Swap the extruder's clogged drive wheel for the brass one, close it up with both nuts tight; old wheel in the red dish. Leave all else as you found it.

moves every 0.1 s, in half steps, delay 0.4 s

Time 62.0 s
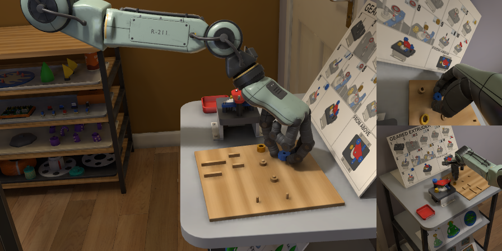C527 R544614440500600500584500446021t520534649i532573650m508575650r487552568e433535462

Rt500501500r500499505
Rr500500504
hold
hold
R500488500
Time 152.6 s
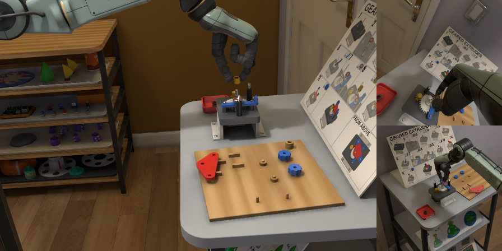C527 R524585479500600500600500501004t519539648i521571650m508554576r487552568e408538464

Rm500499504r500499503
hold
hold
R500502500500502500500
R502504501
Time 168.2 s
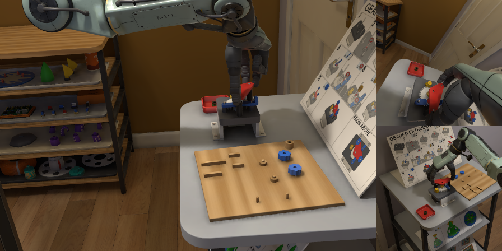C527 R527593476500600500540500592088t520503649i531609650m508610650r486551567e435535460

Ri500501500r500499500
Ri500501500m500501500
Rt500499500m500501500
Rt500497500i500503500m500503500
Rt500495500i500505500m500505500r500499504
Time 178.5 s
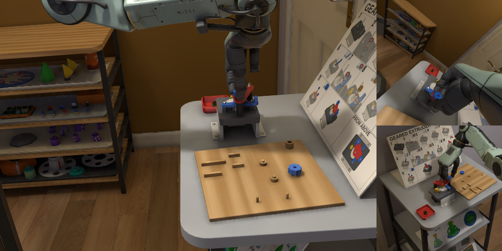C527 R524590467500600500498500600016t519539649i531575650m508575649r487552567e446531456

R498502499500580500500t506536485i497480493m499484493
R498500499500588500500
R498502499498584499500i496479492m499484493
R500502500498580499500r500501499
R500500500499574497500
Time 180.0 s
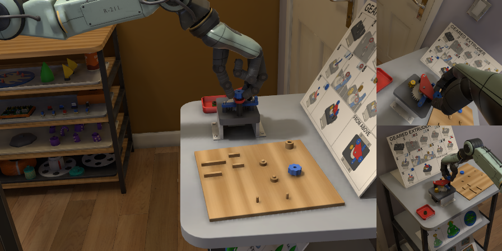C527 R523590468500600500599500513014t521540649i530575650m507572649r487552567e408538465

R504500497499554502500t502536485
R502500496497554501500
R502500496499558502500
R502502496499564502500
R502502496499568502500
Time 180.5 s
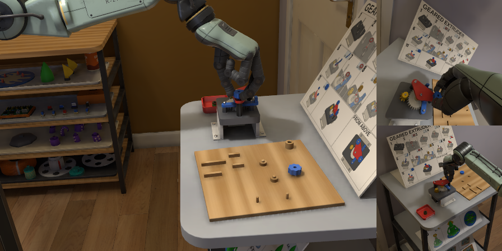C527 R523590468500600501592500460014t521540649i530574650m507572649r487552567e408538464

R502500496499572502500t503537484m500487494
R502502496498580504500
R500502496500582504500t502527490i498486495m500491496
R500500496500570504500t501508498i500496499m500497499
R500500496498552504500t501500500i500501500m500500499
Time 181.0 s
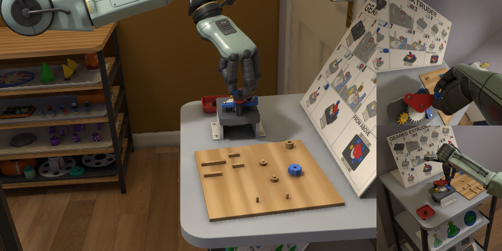C527 R523590468501600501559500419015t519539649i530574650m507572648r487552567e419538467

R499498497499528502500t502500500m500500499
R497498501501500503500t502501500i500502500m500501500
R499498502501460503500t502501499i500502500m500501500
R500500500501426503500t502499499i500504500m500503500
R498500499500416500500t501493499i500507500m500508500r500498504
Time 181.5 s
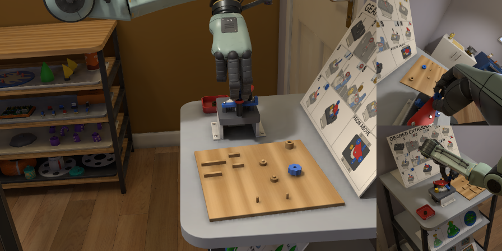C527 R524590468501600500494500400018t517536649i530573650m507573649r487552567e438534473

R496500500500420500500t501491500i500507500m501511501r500499506
R497500501500424500500t500494500m501507501r500499506
R500500500501430498500t500499500m501502501r500499507
R500502500501436498500m501498500
R498502499501440498500r500498505
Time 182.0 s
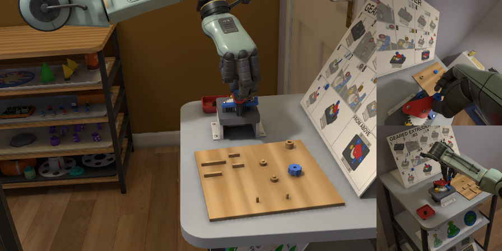C527 R524590468499600500544500410028t519532648i530580650m507579649r487551569e426537470

R498500499503442499500m500499500
R499500502503446499500r500499502
R500500500501448498500
R500500500501448498500
R500500500500448500500
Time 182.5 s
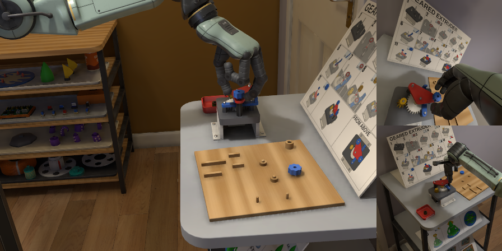C527 R523590468499600499589500454035t520529648i530583650m508583649r487549578e411538465

R500500500502450501500
R501500498503450499500
R501500498500448500500
R500500500500444500500
R500500500502442501500
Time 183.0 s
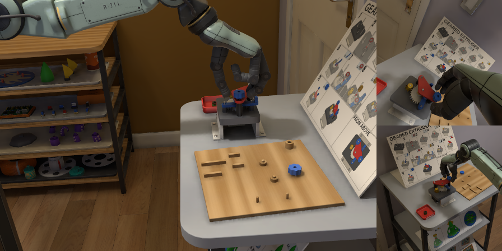C527 R523590468500600499600500504034t520529648i530583650m508583650r487548580e407538465

R501500498502442501500
R501500498499436502500
R500500500499428502500
R500500500501422503500
R501500498501416503500
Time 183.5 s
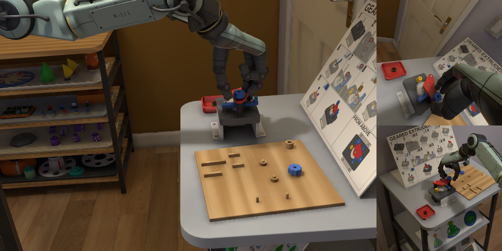C527 R524590468500600500584500554034t520529648i530583650m508583650r487548580e415538464

R501500498501412503500t500501500i500499500m500499500
R500500500499410502500t500504500i500495500m500495500
R502500501499410502500
R502498501501436503500t500504500i500495500m500495500
R499498502500474504500t500504500i500495500m500495500
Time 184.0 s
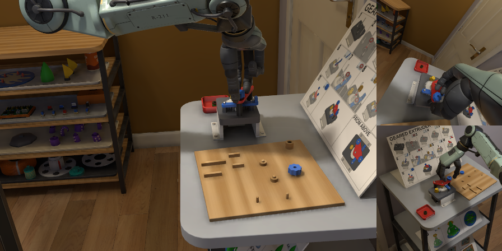C527 R524590468501600500526500597034t520529648i530583650m508583650r487548580e434535458

Ri500495500m500495500
R498498499t500503500i500495500m500495500
Rt500499500i500495500m500499500
R500500500500500500500t500508498i500496498m500496498r500500499
R500500500500512500500t502522493i498490496m499489495r500500497
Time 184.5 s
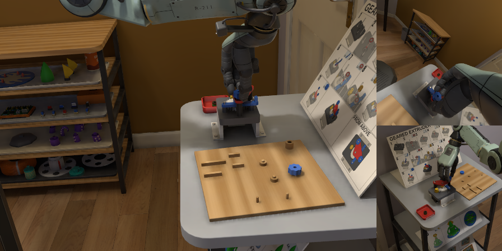C527 R524590468500600501471499596022t520535648i530576650m508575650r487548580e453528456

R501500498498548499500t503531489i498486494m499485493r500500496
R498500499498580499500t503525492i498489496m499488495
R498498499501590498500t502525491i498486495m500487494r500500497
R500500500501590498500t503529489i497485495m500485493r500500497
R500500500500586500500t504532487i497483494m499483492r500500497
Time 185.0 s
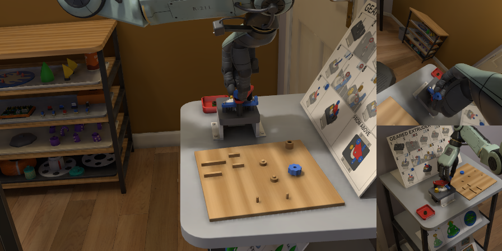C527 R524590468499600500480500598016t520537648i531573650m508573649r487548578e453528456

R498498499498580499500t504534486r500501497
R499498502499574497500r500501497
R499498502499568497500i496482493m500483492r500501497
R500498500498562499500
R500498500498558499500r500501498
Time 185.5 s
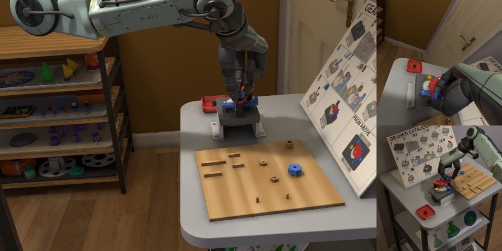C527 R524590468499600500560500580015t520538648i531572650m508573649r487548573e429536460

R500498500499556497500
R500498500499554497500
R500498500498552499500r500502499
R500498500500550500500
R500498500500550500500
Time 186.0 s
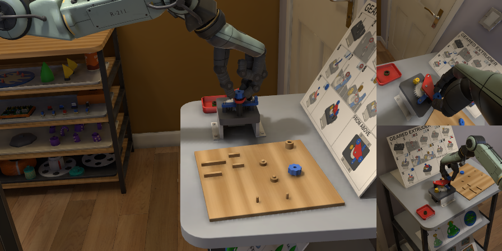C527 R524590468499600500595501531015t519538648i530572650m508572649r487550569e413538464

R500498500500552500500
R500498500500552500500
R500498500500552500500
R500498500499554502500
R500498500499558502500
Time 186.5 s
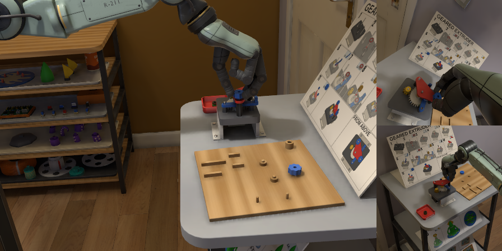C527 R524590468500600500598500481015t520538648i530572650m508572649r487552568e407538464

R500498500500564500500
R500498500500568500500
R500498500499572502500
R500500500499578502500
R500498500501580503500t503526490i498487495m500487494
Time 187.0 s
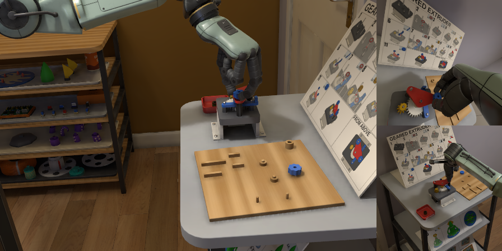C527 R524590468500600500574500433015t520538648i530572650m508572649r487552568e413538465

R500498500501570503500t501509498i499496499m500495499
R500498500499554502500t500499500i500501500m499500500
R500498500499530502500m499500500
R498500499502502501500m500501499
R497500501502462501500t500500499i500501500
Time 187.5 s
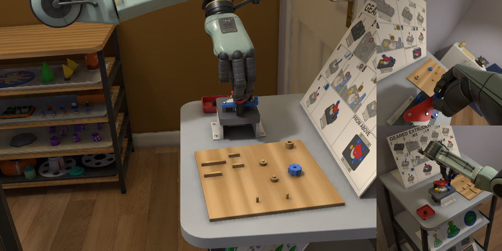C527 R524590468501600500511500401015t520538648i530572650m508573650r487552568e432536471

R497500501502428501500t500498500i500503500m500503500
R498500499500416500500t500494500i500507500m500508500r500498503
R498500499501418498500t500493501i500509500m501510500r500497507
R500500500501422498500t500496501i500506500m501506500r500497508
R500500500499430497500i500502500r500498507
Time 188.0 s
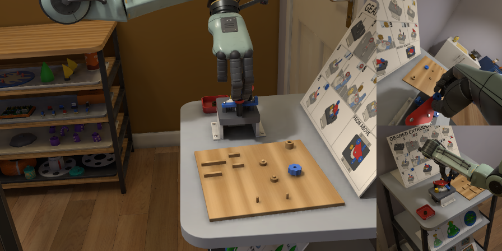C527 R524590468499600500512500401020t520536648i531575650m507575650r487552568e436534473

R500500500499436497500m500499500r500499505
R500500500501438498500
R500500500501440498500r500500502
R498500499501446498500
R500500500501448498500
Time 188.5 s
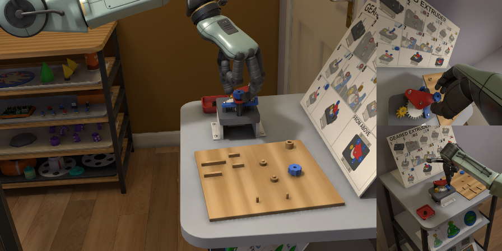C527 R524590468499600500575500434035t519529649i531583650m508584650r487548577e416538466

R500500500501448498500
R500498500501448498500
R500498500503448499500
R501500498503450499500
R501500498500450500500
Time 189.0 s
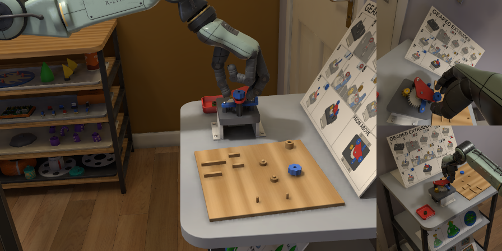C527 R523590468499600499598501482034t519530649i531583650m508583650r487548579e408538464

R500500500500446500500
R500500500502442501500
R501500498502440501500
R501500498500436500500
R501500498499430502500
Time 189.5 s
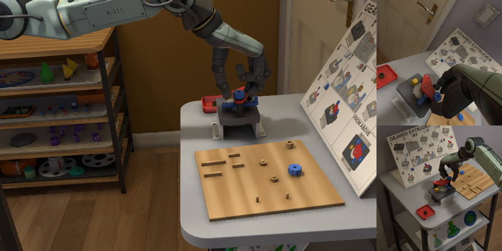C527 R523590468500600500595500532034t519530649i531583650m508583650r487548579e410538464

R501500498499424502500
R501500498501416503500
R500500500501410503500t500503500i500499500m500499500
R500500500499408502500t500506500i500495500m500496500
R500500500499410502500t500507499m500495500
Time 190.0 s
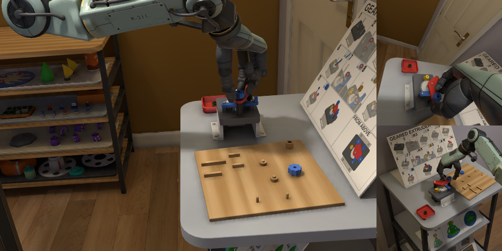C527 R524590468501600500558500582034t519530649i531583650m508583650r487548579e424537461

R502498501500434504500t500506500i500495500m500495500
R502498501500470504500t500505500i500495500m500495500
Rt500499500i500495500m500495500
Ri500494500m500495500
R497500501t500504499i500498500m500499500
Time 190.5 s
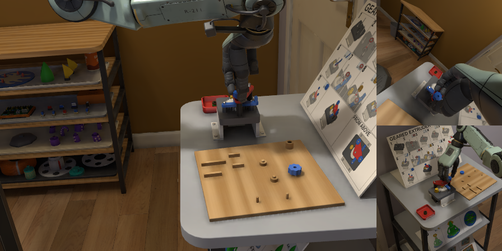C527 R524590467501600501478500598024t519536649i531578650m508579650r487548579e449530456

R500500500498526499500t502520495i499493498m500494497r500500498
R500500500498564499500t503533489i498487495m499488494r500500496
R498500499500586500500t505538484i497481492m499483491
R497500501501590498500m499484492r500500496
R499500502501590498500t506537484i496481492m499483492r500500497
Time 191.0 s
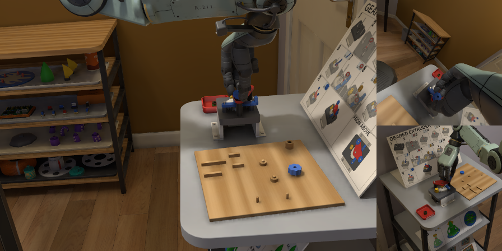C527 R524590468500600500474500596019t519536649i531574651m508574650r487548579e454528456

R498498504500584500500r500500497
R499498502498578499500r500501497
R501500503499574497500
R501498503499566497500r500501497
R501498503499558497500
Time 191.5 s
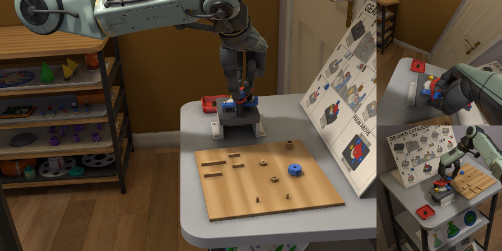C527 R523590467499600500552500586014t519540648i531573650m507573649r487548574e432536459

R502498501499554497500r500501497
R502498501499554497500
R502498501498554499500
R502498501500552500500i497481493r499502499
R502498501500550500500
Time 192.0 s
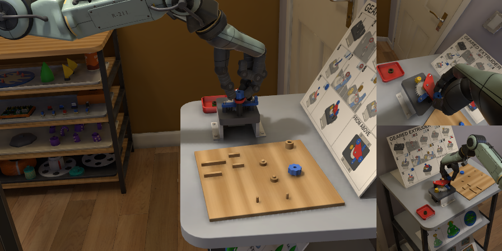C527 R523590468499600500593501538014t519540649i531573650m507573649r487549569e414538464

R502498501498550499500
R502498501498552499500
R502498501500552500500
R502498501500552500500
R503498499498554499500
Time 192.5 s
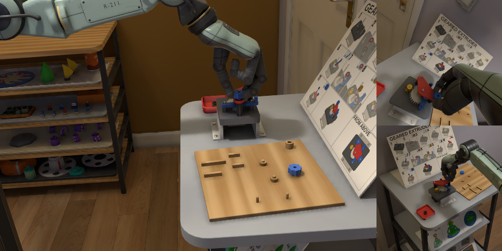C527 R523590468499600500599501488014t519540649i532573650m507572649r486552567e407538465

R503498499500560500500
R503498499499566502500
R503500499499570502500
R503500499499576502500
R501498498499582502500
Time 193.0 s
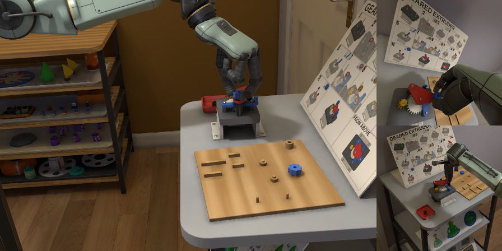C527 R523590468501600500580500440014t519540649i532573650m507572649r486552567e411538465

R501498498499578502500t503523492i497488496m500491496
R501498498500566504500t500504499i499498499m500498499
R501498498500548504500t500499500i500501500m500501500
R499500497501522503500
R498500499501492503500t501500500i500501500
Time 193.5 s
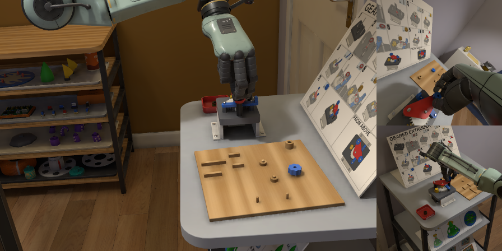C527 R524590468501600500521500402014t519540649i532573650m507572649r486552567e428536470

R498500499501452503500i500501500m500501500
R498500499500424500500t501498500i500504500m500504500
R498500499500418500500t501493499i500507500m501509500r500498505
R496500498500420500500t501491499i499507500m501510500r500499506
R498502499501424498500t501494500m501506501r501499506
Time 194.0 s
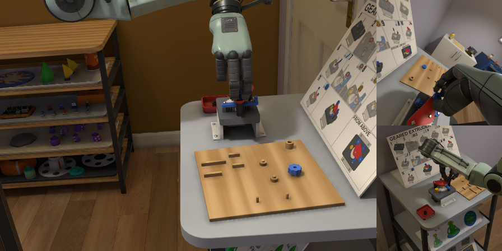C527 R524590468500600500502500400019t518536649i532575650m507574649r486552567e438534473

R500502500501432498500t500499500m501501500r501499506
R497502501501438498500r500499505
R497502501501440498500r500498505
R498500499501444498500m500499500
R499500497501446498500
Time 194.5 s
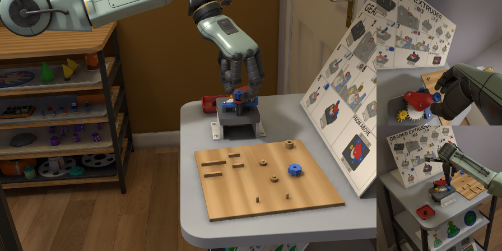C527 R524590468499600500570501428036t520528649i531582650m508584650r486551573e418538467

R498502499500448500500r500500501
R500500500500450500500
R500500500503450499500
R500500500503448499500
R501500498500448500500
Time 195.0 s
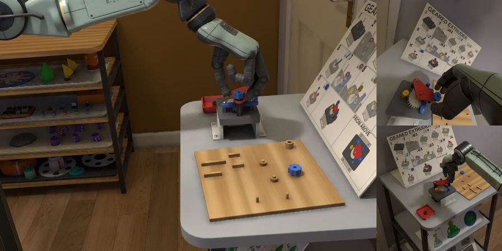C527 R523590468500600499597500476034t519530648i531582650m508583649r487548579e408538464

R501500498500448500500
R500500500502444501500
R500500500502442501500
R501500498500442500500
R501500498499434502500
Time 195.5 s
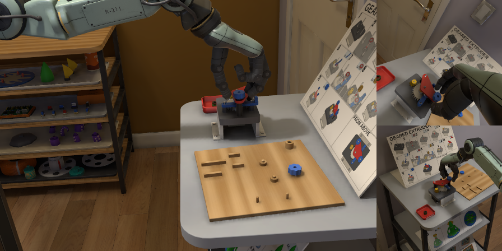C527 R523590468500600499597500525034t519530648i531582650m508583649r486548580e409538465

R501500498501426503500
R501500498501422503500
R500502500499416502500
R502500501499410502500t500501500i500498500m500499500
R502500501501408503500t500504500i500495500m500496500
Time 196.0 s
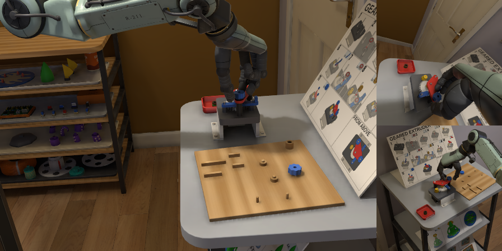C527 R524590468501600500566500576034t519530648i531582650m508583649r486548580e422537462

R500498500501412503500i500495500
R500498500498444504500t500504500i500495500m500496500
R499498502498480504500t500503500i500495500m500496500
Rt500503500i500495500m500496500
Rt500503500i500494500m500496500
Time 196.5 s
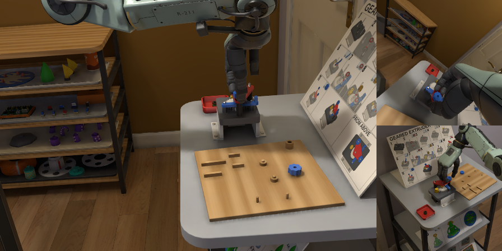C527 R524590468501600501488500599029t519532648i531579650m508580650r486548580e446531456

R500500500500504500500t500499500i500494500m500496500
R501502498500536500500i500500499m500499500
R501502498500574500500t501513497i499494497m500496498r500500499
R498500499500590500500t503527492i497487495m499490495r500500496
R498500499498590499500t504537485i496481493m499484492
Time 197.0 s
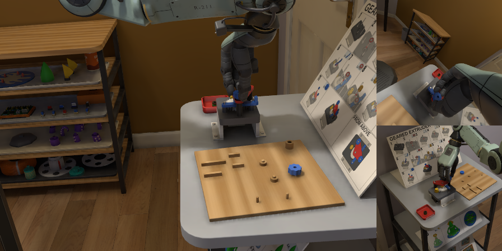C527 R524590468500600500472500596020t519535649i531573651m508575650r486548580e453528456

R500500500499588497500t505534486m499484492r500500496
R500498500499582497500t505534485i497480492m499483492r500500497
R500498500499576497500t505534486r500500497
R502498501501570498500r500501497
R500498500501562498500i495481493r500501497
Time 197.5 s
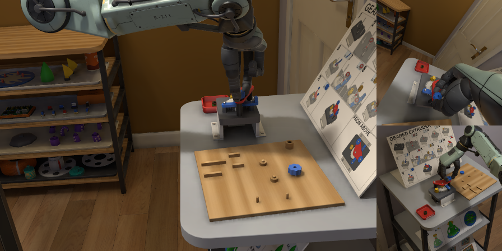C527 R523590468499600500541501591015t519539648i531572650m508574649r486549576e435535458

R500498500498556499500
R502498501498554499500m500484493r500501497
R502498501498554499500
R500498500498552499500
R500500500500552500500i496480492r500501498
